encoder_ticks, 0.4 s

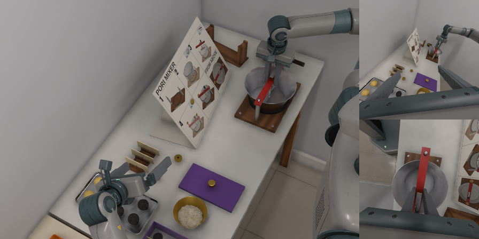R joints 100 107 -106 123 84 -87 122, 311 -599 124, 0 -1 -100, 96 -27 0, 24. L joints 65 26 -42 93 -74 81 -12, 610 -14 333, -14 -84 -52, -92 -9 39, 128. Torso joints 719. Base. Camera 287 627 1448, 19 -58 -79, -97 -24 -5
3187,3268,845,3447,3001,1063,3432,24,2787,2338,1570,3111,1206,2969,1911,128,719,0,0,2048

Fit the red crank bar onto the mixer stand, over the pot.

3181,3267,836,3444,2995,1077,3432,46,2787,2338,1570,3111,1206,2969,1911,128,719,0,0,2048
